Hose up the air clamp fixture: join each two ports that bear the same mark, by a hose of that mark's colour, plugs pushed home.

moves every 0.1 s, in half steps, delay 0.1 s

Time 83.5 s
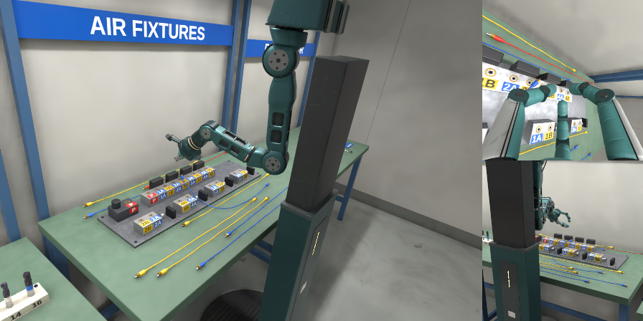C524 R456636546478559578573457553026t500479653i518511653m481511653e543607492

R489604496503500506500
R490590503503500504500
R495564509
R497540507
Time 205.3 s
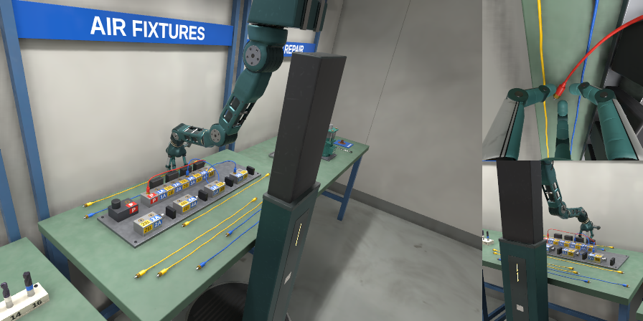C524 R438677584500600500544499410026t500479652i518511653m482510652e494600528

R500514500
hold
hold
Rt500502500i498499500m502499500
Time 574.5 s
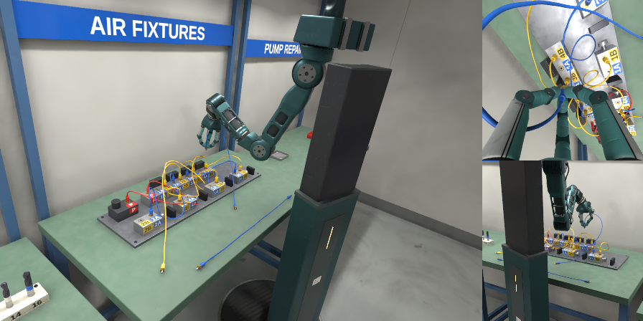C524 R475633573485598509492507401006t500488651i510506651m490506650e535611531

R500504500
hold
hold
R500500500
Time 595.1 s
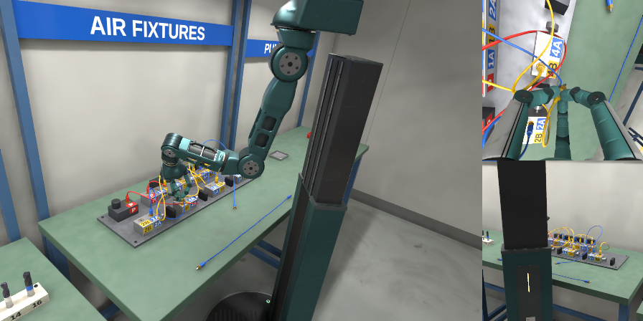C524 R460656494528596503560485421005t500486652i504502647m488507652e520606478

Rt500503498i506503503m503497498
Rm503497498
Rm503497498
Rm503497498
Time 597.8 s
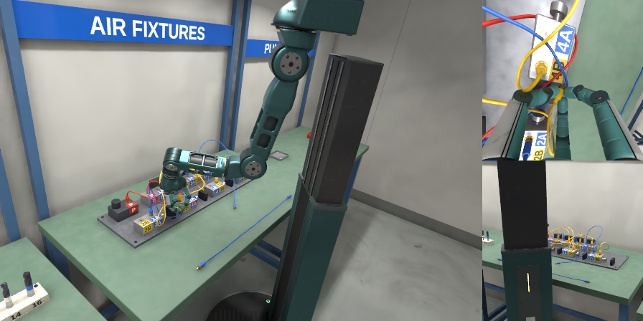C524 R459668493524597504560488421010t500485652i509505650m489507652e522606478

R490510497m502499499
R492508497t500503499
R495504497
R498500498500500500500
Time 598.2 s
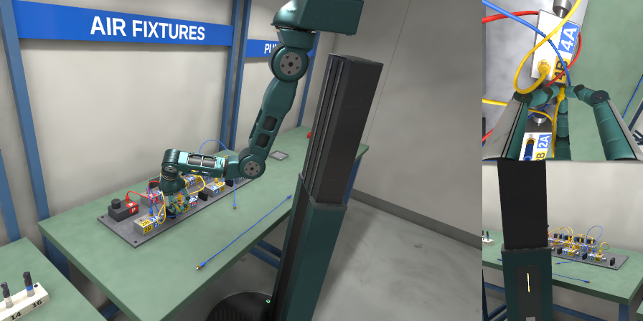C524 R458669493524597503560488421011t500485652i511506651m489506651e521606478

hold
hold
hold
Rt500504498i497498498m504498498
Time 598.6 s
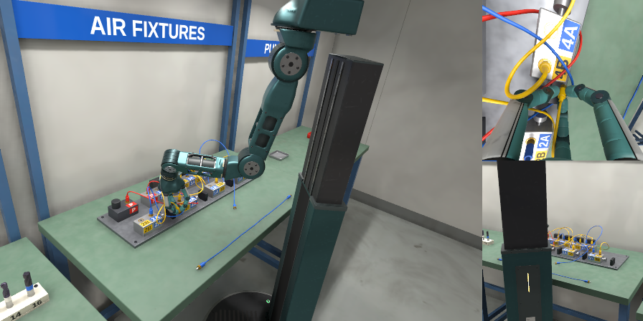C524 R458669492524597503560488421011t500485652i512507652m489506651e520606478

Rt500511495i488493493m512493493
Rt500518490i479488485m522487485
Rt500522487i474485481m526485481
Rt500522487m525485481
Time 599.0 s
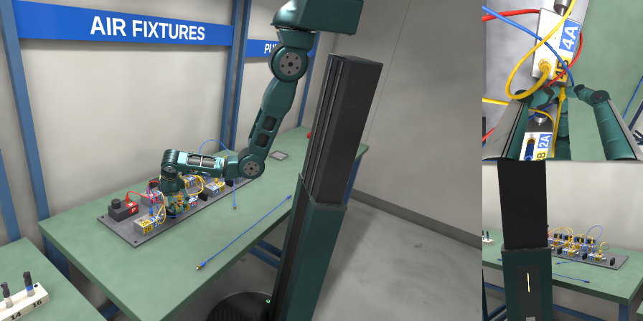C524 R458669493524597503560488421008t500487652i511506651m491505650e520606478

hold
R502496500
R510480501
R516460502
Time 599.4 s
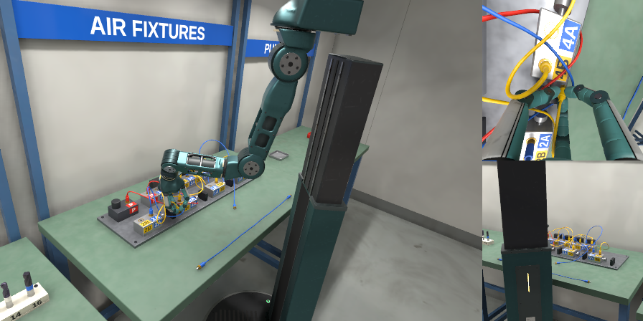C524 R458669492524597503560488421006t500487652i510506650m492505650e521606478

R504432497499504508500
R480410489498506516500
R450392479496510529500t500525484i472484477m528484477
R427384472495512537500t500527482i469482474m531482473
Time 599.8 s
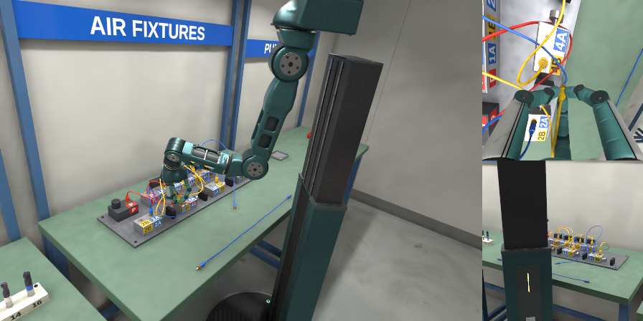C524 R458656492518598502559491420006t500487652i510506650m492505650e523606478

R419382469494514543500t500530479i467481469m533481469
R416382468494516543500
R420394461496516539500
R424420451496518531500i467481470
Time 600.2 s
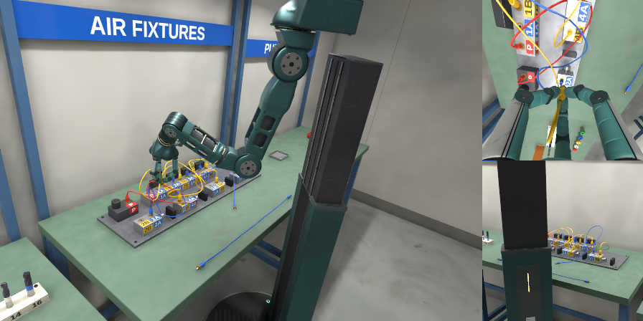C524 R441632485489599498552504415006t500487651i510506650m492505650e516605477

R444496437499518508500
R469576430500516486500t500525484i472484477m528484476
R490622447501510482500t500521487i476486482m524486481
R498628474501504490500t500524485i473484478m527484478
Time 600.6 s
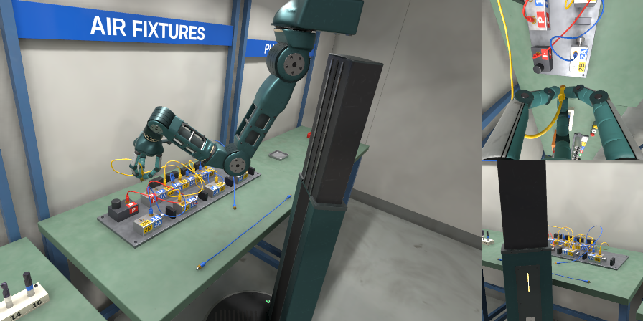C524 R429629473481598499540507409006t500487651i510506650m492505650e506601471

R503614493t500527482i469482474m530483473
R504592499t500530479i467481469m533481469
R504564501
R502542502500500500500i467481470
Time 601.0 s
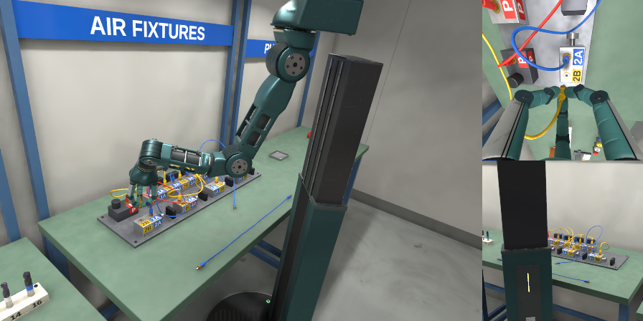C524 R429653469486599500539506408006t500487651i510506650m492505650e508602471

R500522500t500528481i469482473m531482472
R498510500t500523486i475485480m525486480
Rt500521487i476486482m524486481
hold
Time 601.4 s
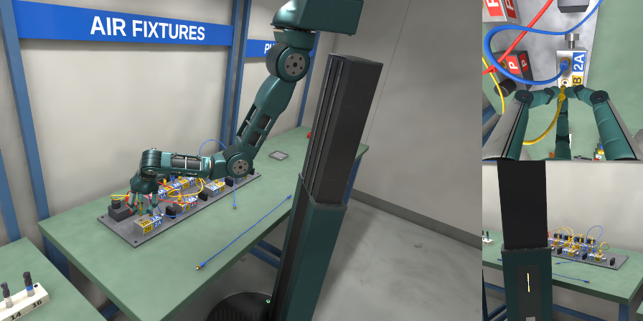C524 R429659469486599500539506408006t500487651i510506650m492505650e508602471

hold
hold
hold
R501504496502500502500
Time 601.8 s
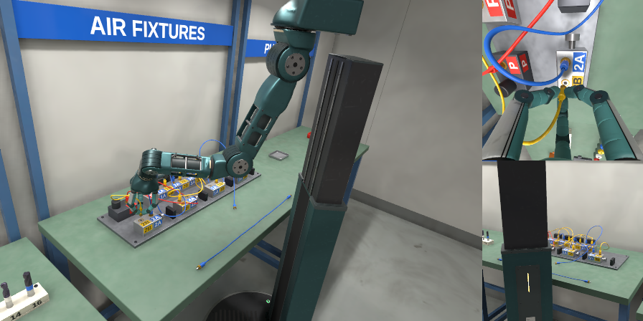C524 R429659470486599500539506408006t500487651i510506650m492505650e508602471

R501506494
R501508496
R500506500500500502500
R500506500
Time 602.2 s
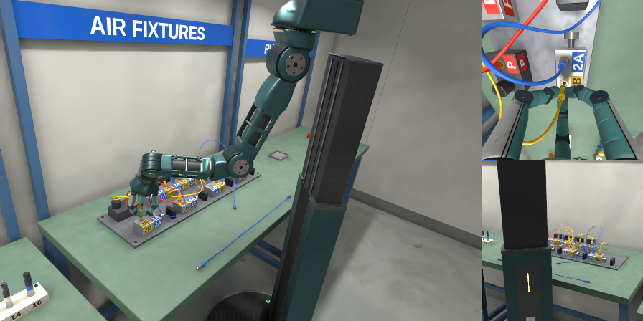C524 R430660469485599501539507408006t500487651i510506650m492505650e509602470

R500506500
R498506500
R498506500
R500506500
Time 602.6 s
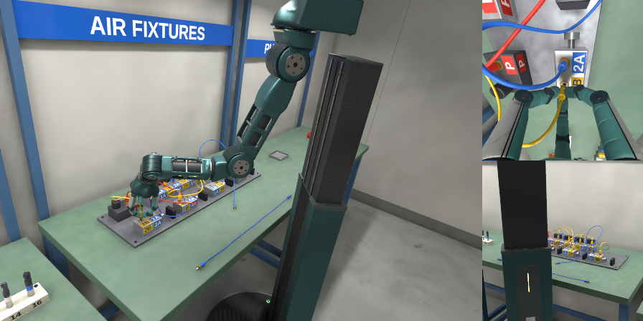C524 R429661469484599501539508408006t500487651i510506650m492505650e509602470

R502506500
R500508500t500525485i472484478m527484478
Rt500528482i470482474m530483473
Rt500530479i467481470m533481469
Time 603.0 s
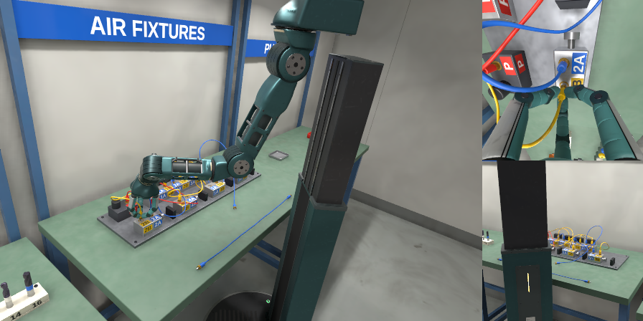C524 R429662469484599501539508408006t500487651i510506650m492505650e509602470

hold
hold
R500510500
R500516500
R500520500
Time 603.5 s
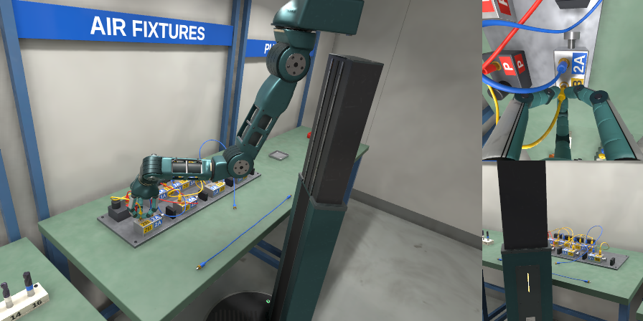C524 R429663469484599501539508408006t500487651i510506650m492504650e509602470

R500522500
R500526500
R500528500
R500526500
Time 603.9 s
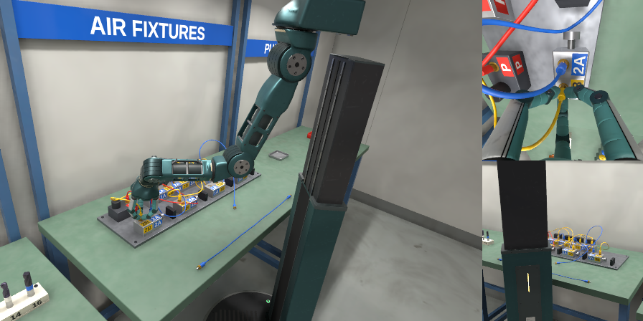C524 R430664469483599501539508408005t500487651i510506650m492504649e508602470

R500524500
hold
hold
hold
R500522500
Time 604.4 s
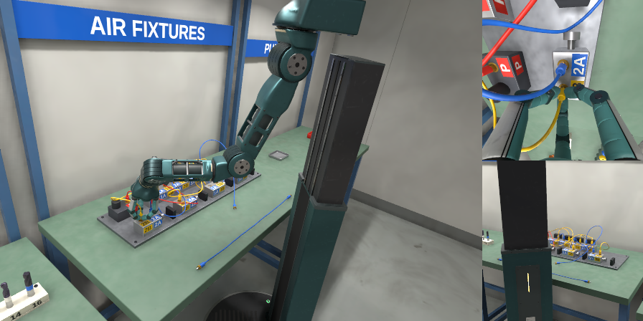C524 R430664469483599502539508408005t500487651i510506649m492504649e508602470

R500514500
R500506500
R500500500
R500496500
hold
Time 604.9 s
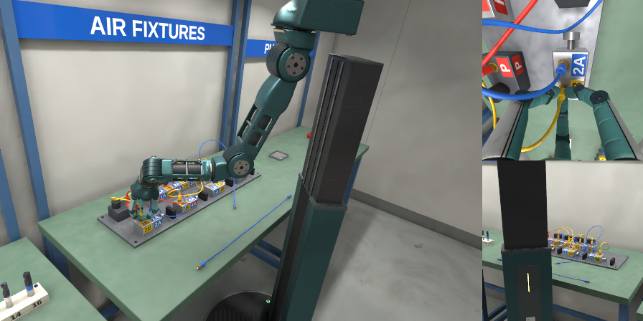C524 R430664469484599501539508408005t500487651i510506650m492504649e509602470

R500496500t500525484i472484477m528484477
Rt500524485i473484478m527485478
Rt500527482i470483474m530483473
Rt500530480i467481470m533481469
hold
Rt500523486i473485479m526485479
R500498500t500508496i490494494m510494494
Rt500499500i501500500m499500500
Rt500499500
R500496500t500501499
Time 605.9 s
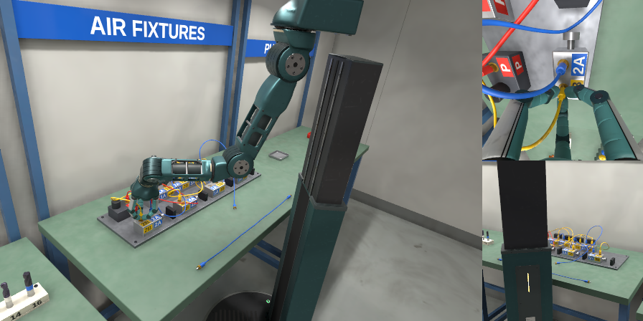C524 R430664469484599501539508408008t500485652i511506651m491505650e509602470

R500478500t500501499
R504454499t500497499i502501499m498501499
R514426498t500496499i503502499m497502499
R534408495t500496501i504502501m494504501
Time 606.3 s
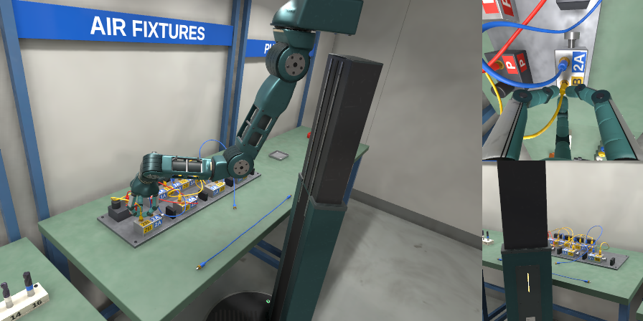C524 R430659469484599501539508408010t500485651i512507650m491505650e509603470

R571410486t500497501i504502502m494504502
R609426484500500498500i503502502m495503502
R629454509493506493500m496502502
R632480543486514488500t500499501i502501501
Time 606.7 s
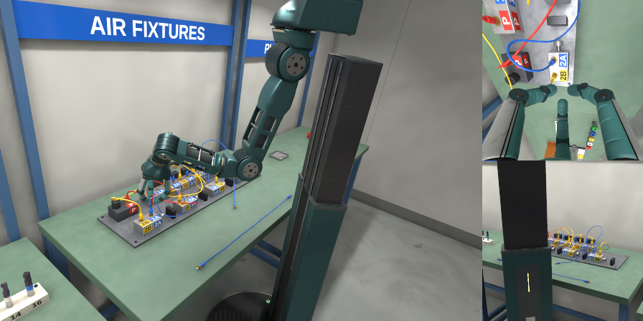C524 R443641467483599501539508408021t500480652i516509652m484509651e518605472

R628502572480520485500
R622514587477524481500
R619518594479528479500
R618518590481530479500
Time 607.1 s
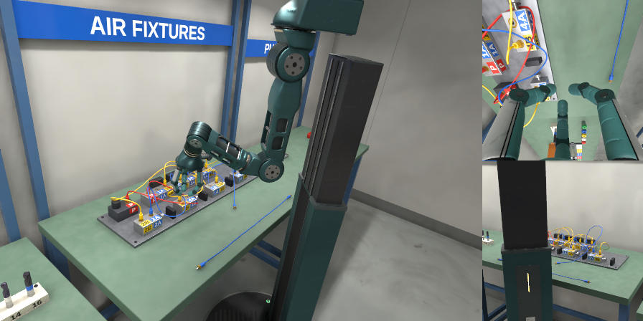C524 R469639479492599490527492404025t500479653i518510652m482510652e538607479

R622520587480534477500
R624520585482536476500
R621522581482538476500
R619526578485540478500
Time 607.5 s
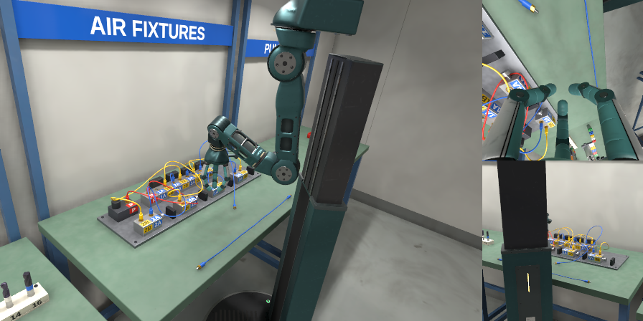C524 R494643498503597475501475403025t500479653i518510652m482510652e551606473

R615530578483542478500
R611534579482544476500
R599542584478548473500
R588552590471556470500
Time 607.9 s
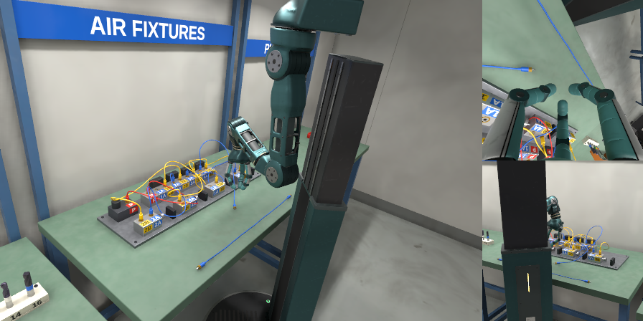C524 R518648513507592461469465412025t500479653i518510652m482510652e544606468

R547554584467552470500
R498554569468542474500
R462550556472534478500
R445540538474530477500
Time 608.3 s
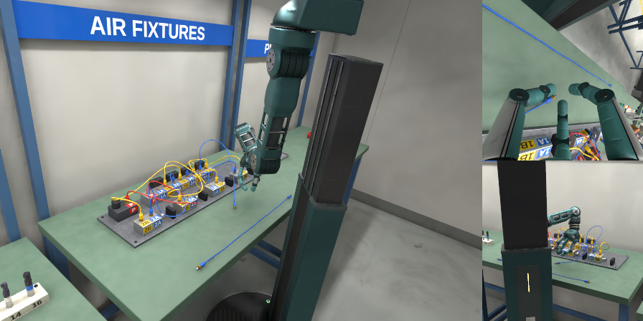C524 R528659529505579438434456439025t500479653i518510652m482510652e533606490

R439530525478526477500
R447528512483520480500
R464532499488514486500
R483534492
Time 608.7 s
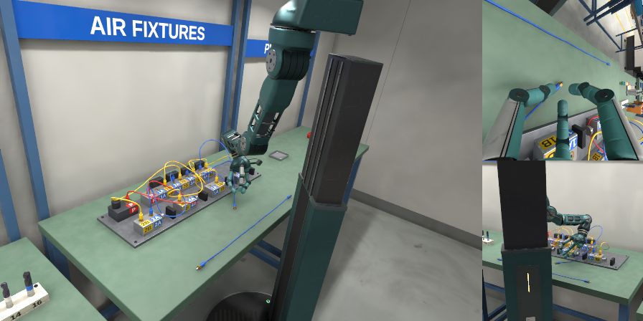C524 R516666534504566425418460460025t500479653i518510652m482510652e523599512

R495532491499502496500
R501522492
R501510494500500500500
R500504498
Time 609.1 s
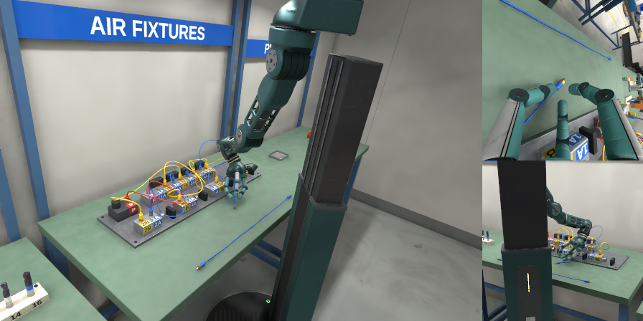C524 R514672533505564423415462463025t500479653i518510652m482510652e519596518

hold
hold
hold
hold
R500510484
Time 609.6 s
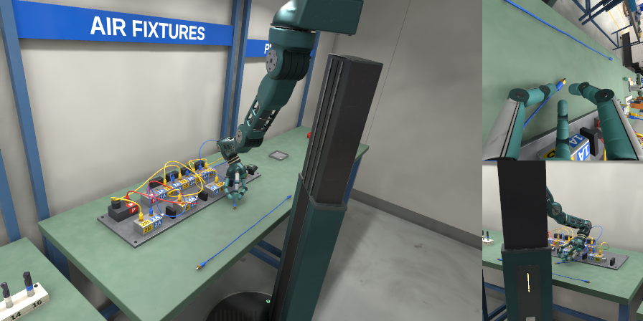C524 R514672533504564423415462463025t500479653i518510652m482510652e519596518

R498522472500498500500
R499528468
R500526474
R502518484
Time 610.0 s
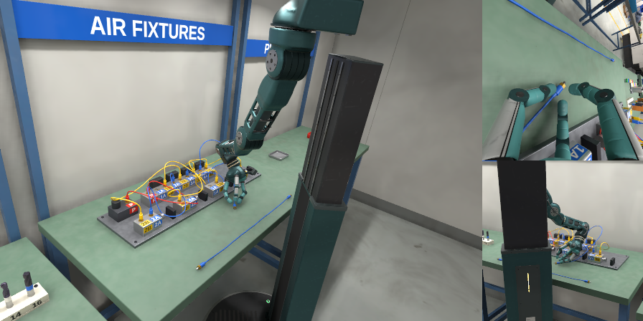C524 R514676528505564423416462462025t500479653i518510652m482510652e520597515

R501510494t500504500i498499500m502499500
Rt500505500i496498500m504498500
R498506500
Rt500503500i496497500m504498500
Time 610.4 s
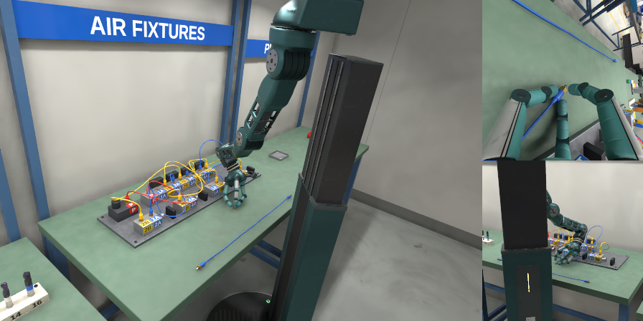C524 R514678526505564423416462462020t500483652i517510652m484509652e519597515

R500504502t500501500i498499499m501499500
Rt500503498i495497497m505497497
Rt500506497i492495495m508495495
Rt500507496i492495495m509495494
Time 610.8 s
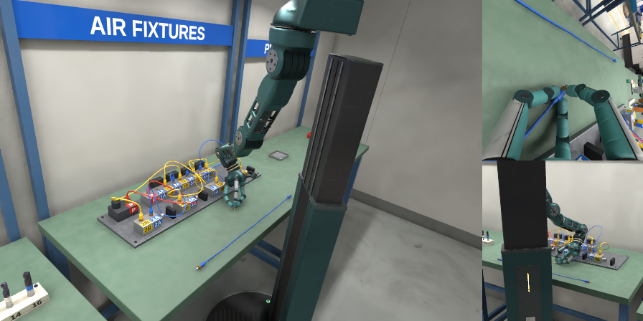C524 R514679526505564423416462463013t500486652i513507651m487508652e519597515

Rt500507497m509495495
R498498502
R498494500i499499500
R500482500t500505498i501501501m507496497
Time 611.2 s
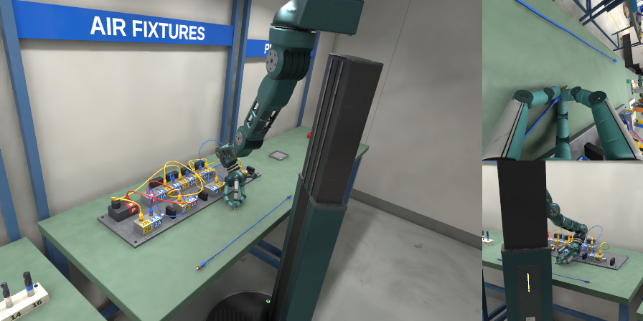C524 R514679526505564423416462463005t500487651i505503647m487507651e519597515

R502472500t500503499i504503503m503498499
R502466500t500502499i505503503m502499499
R500464500
R500470498m503498499
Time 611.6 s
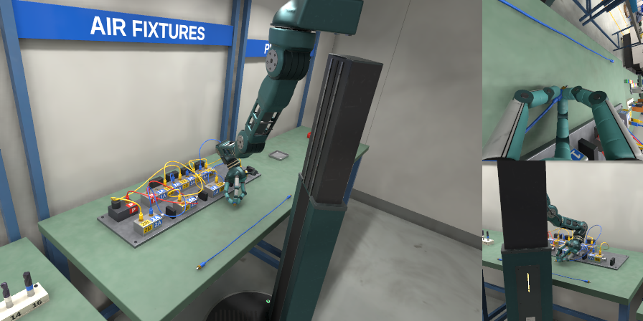C524 R514674527505564424416462462008t500486652i508504649m487508652e521599511

R500478500
R500490500
hold
hold
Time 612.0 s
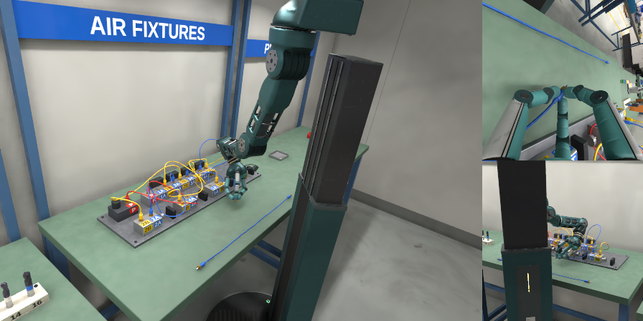C524 R514669527505564424416462462010t500486652i510505650m486508652e522601509

R506490513508498501500
R514482526516498502500
R517478536525496502500
R516476542527496502500
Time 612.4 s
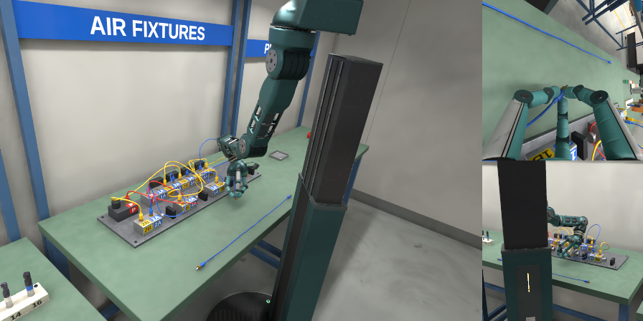C524 R515667529505569427416464460010t500486652i510506650m486508652e524601507

R509472549529496502500
R502472556531496504500
R495476561533496503500
R489480562533496503500
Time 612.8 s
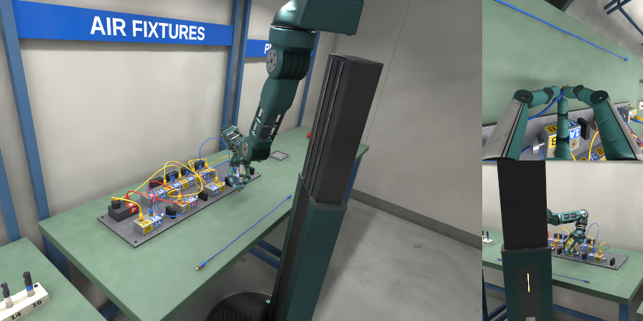C524 R517662540505582443418471450010t500486652i510506650m486508652e526603504

R483484561533496503500
R478492558533496503500
R477508550525496502500
R478524540516496502500
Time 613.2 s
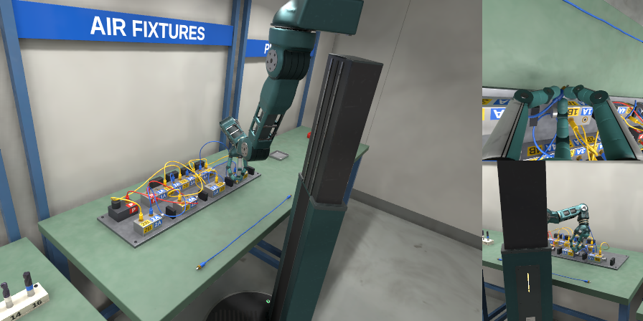C524 R514660553504593464420481442010t500486652i510506650m486508652e525603504

R484532527510498501500
R492534515
R497522507m504497498
R500510502
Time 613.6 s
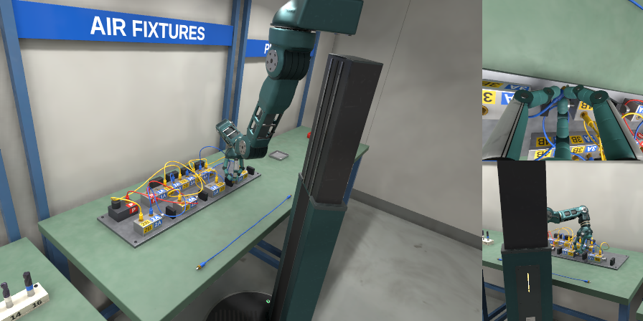C524 R510665560504596472421486440010t500486652i510506650m486508652e523602506

R500502500
hold
hold
hold
hold
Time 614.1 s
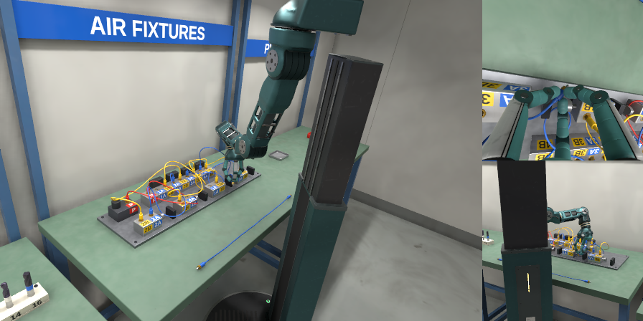C524 R510667560504596472421486440010t500486652i510506650m487508652e523601507

R497504505502500500500t500502500
R493506509502502500500
R494506511m503498498
R497506508t500502499
R499506508
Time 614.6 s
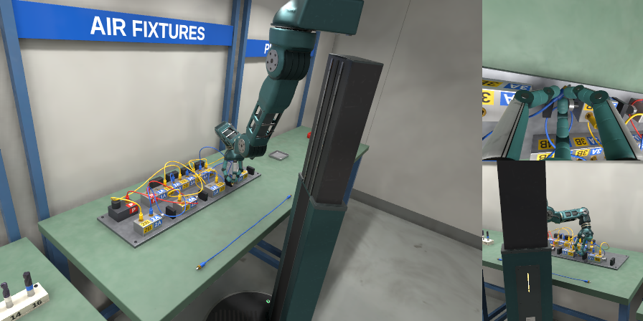C524 R509668561504596473421486440010t500486652i510506650m487507652e522601508

R497506510m501499500
R498508512i501500500
hold
R497504507t500502499
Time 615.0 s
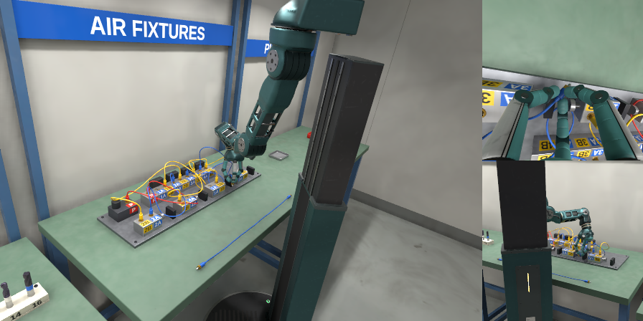C524 R509669562504596473421486440012t500486652i511506651m487508652e522600509

Rm501499500
hold
Ri498498499
Rt500501500i497498499
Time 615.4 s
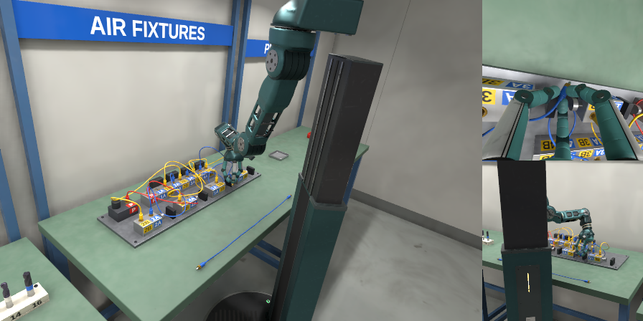C524 R509669563504596473421486440013t500486652i513507651m487508652e521600509

Ri499499500m502499499
hold
hold
R500502502
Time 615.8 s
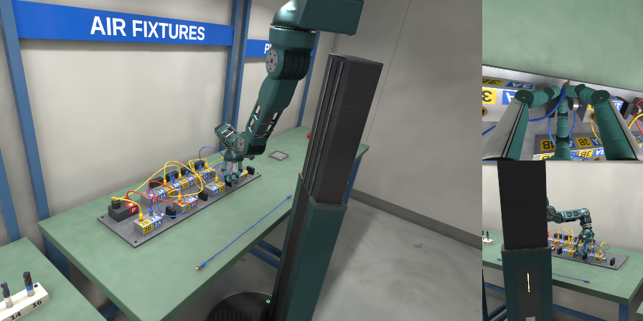C524 R509669563504596473421486440012t500486652i512507651m487507652e521600509

hold
Rt500501499
hold
hold
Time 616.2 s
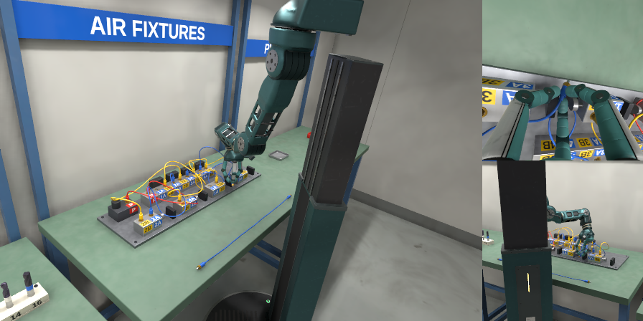C524 R509669563504596473421486440012t500487652i512507651m487507652e521600510

R500498500t500502499i497499499m503498498
R500496498t500503499
R503492490502500500500
R503488481504500501500t500502499m502499499
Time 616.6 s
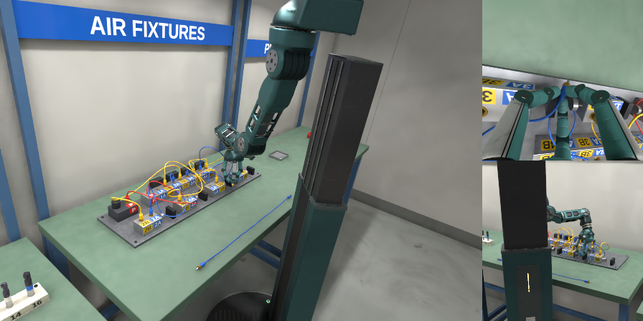C524 R509669563504596473421486440011t500487652i512507651m488507651e522600509

R510490470509500505500
R517494461515500508500
R524498460522500509500
R529502463526500510500
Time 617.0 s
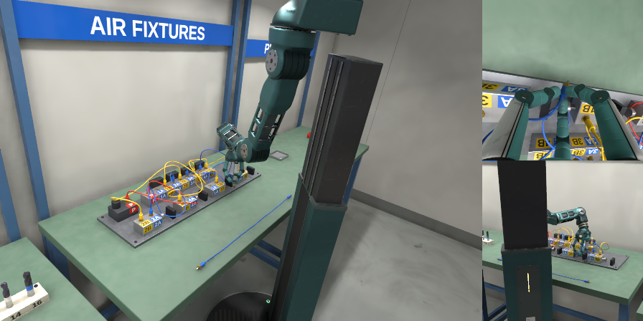C524 R511667558501598479421488440011t500487651i512507651m488507651e526604500

R532512469530500512500
R531520475534500513500
R521522481530500514500
R512520486524500511500
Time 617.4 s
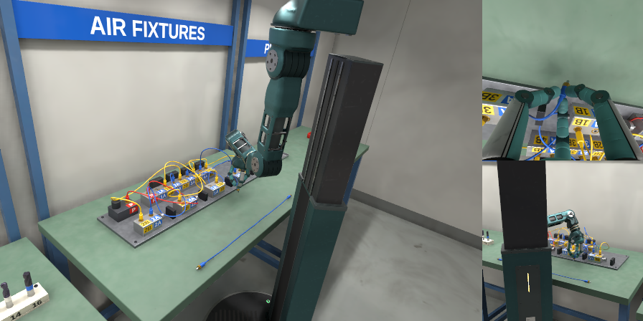C524 R517669552492600501422494438011t500487651i512507651m488507651e536607481

R505514491515500506500
R502508498
hold
R500502500500500500500
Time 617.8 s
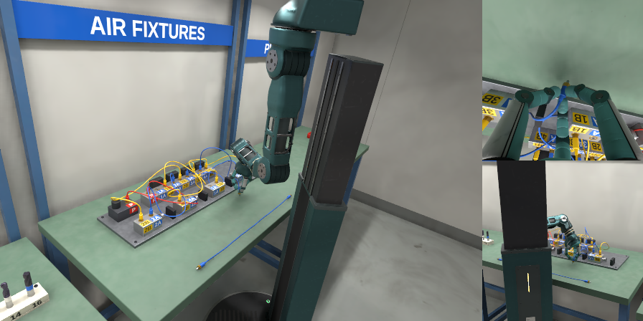C524 R519672550487598512422497437011t500487651i512507651m488507651e539607472

hold
hold
hold
R500504500
